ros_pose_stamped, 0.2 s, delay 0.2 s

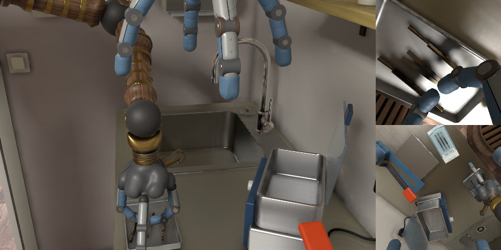R 596 -323 510, 0 0 -100, 0 100 0, 195, tips 0 -110 179, 109 0 179, 0 109 179, -109 0 179. L 528 -35 24, 0 0 -100, 98 -22 0, 4, tips 0 12 161, 144 0 160, 0 -11 160, -144 0 159. Camera 473 -830 649, 17 89 -41, 98 -19 0
right_pose: {position: {x: 0.5958, y: -0.3235, z: 0.5099}, orientation: {x: 0.000, y: -1.000, z: 0.001, w: 0.001}}
right_gripper: {position: 0.1954}
right_thumb: {thumb_x: 0.0000, thumb_y: -0.1096, thumb_z: 0.1789}
right_index: {index_x: 0.1094, index_y: 0.0000, index_z: 0.1790}
right_middle: {middle_x: 0.0000, middle_y: 0.1094, middle_z: 0.1790}
right_ring: {ring_x: -0.1094, ring_y: 0.0000, ring_z: 0.1790}
left_pose: {position: {x: 0.5282, y: -0.0347, z: 0.0241}, orientation: {x: 0.782, y: 0.624, z: -0.001, w: 0.001}}
left_gripper: {position: 0.0040}
left_thumb: {thumb_x: 0.0000, thumb_y: 0.0123, thumb_z: 0.1608}
left_index: {index_x: 0.1437, index_y: 0.0000, index_z: 0.1597}
left_middle: {middle_x: 0.0000, middle_y: -0.0114, middle_z: 0.1598}
left_ring: {ring_x: -0.1435, ring_y: 0.0000, ring_z: 0.1593}

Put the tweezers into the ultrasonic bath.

right_pose: {position: {x: 0.5958, y: -0.3234, z: 0.5099}, orientation: {x: 0.000, y: -1.000, z: 0.001, w: 0.000}}
left_pose: {position: {x: 0.5285, y: -0.0329, z: 0.0133}, orientation: {x: 0.781, y: 0.624, z: 0.000, w: 0.001}}
left_gripper: {position: 0.0089}
left_thumb: {thumb_x: 0.0000, thumb_y: 0.0143, thumb_z: 0.1628}
left_index: {index_x: 0.1457, index_y: 0.0000, index_z: 0.1576}
left_middle: {middle_x: 0.0000, middle_y: -0.0144, middle_z: 0.1628}
left_ring: {ring_x: -0.1455, ring_y: 0.0000, ring_z: 0.1573}
